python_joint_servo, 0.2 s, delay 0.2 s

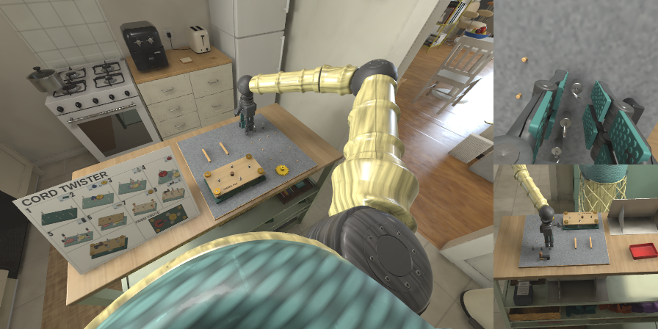R joints 104 64 60 90 -84 -73 -60, 760 -519 973, 0 0 -100, 99 -11 0, 30. Torso joints 750. Base. Head -36 50. Camera 113 -46 1594, 52 -38 -76, -59 -81 0
arm.servo_j([1.815, 1.110, 1.048, 1.579, -1.462, -1.272, -1.040])
arm.gripper.move(0.030)
torso.move(0.750)
base.move(0.000, 0.000, 0.000)
head.move(-0.629, 0.868)

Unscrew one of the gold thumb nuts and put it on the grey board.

arm.servo_j([1.904, 1.187, 1.024, 1.747, -1.484, -1.321, -0.454])
arm.gripper.move(0.042)
torso.move(0.749)
